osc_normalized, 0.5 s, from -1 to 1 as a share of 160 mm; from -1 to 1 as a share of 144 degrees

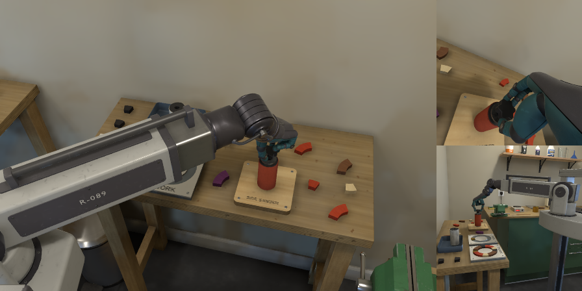R 377 -535 149, 0 2 -100, 77 -64 -1, 29, tips 13 25 121, 24 69 123, 6 68 121, -8 30 75, -17 31 66. Base. Camera -318 -426 883, 70 2 -71, 0 -100 -2

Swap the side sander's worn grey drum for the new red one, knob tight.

[-0.005, 0.013, -0.002, 0.000, 0.000, -0.438, 0.68, -0.019, -0.123, 0.062, 0.012, 0.066, 0.025, -0.003, 0.046, 0.018, 0.001, -0.009, -0.028, -0.004, -0.001, -0.024, 0.000, 0.000, 0.000]
